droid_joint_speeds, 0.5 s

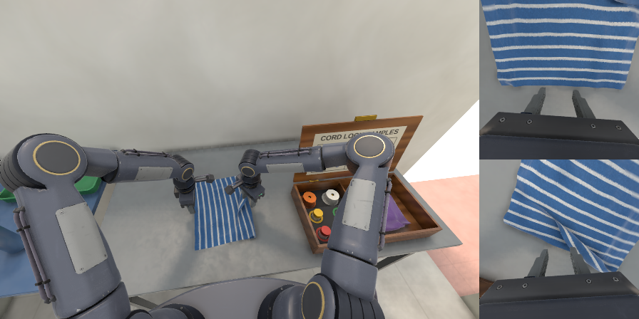R joints 22 60 50 103 -72 67 -58, 457 -105 859, 0 0 -100, 85 53 0, 42. L joints 2 48 17 101 -47 47 -43, 471 119 856, 0 0 -100, -100 0 0, 52. Torso joints 529. Base. Head -8 47. Camera 53 -11 1545, 67 -9 -73, -14 -99 0

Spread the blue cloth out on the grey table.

[-0.11, 0.11, 0.08, 0.08, -0.09, 0.07, -0.80, 0.62, -0.05, 0.02, -0.01, 0.05, -0.01, -0.03, 0.08, 0.53, -0.001, 0.000, 0.000, 0.000, 0.00, 0.00]
